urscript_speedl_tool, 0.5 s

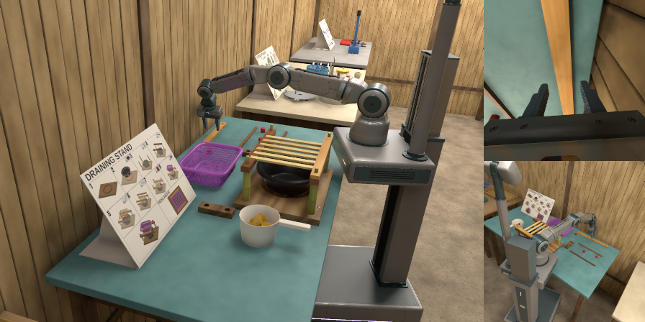R -115 717 1876, 10 94 33, -96 0 27, 50. Base. Camera 771, 2 43 90, 100 -4 0

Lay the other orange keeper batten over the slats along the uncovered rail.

speedl(in_tool([0.022, 0.000, 0.056, 0.00, 0.00, 0.00]), a=5)
rq_move(139)
set_base([0.000, 0.000, 0.000])
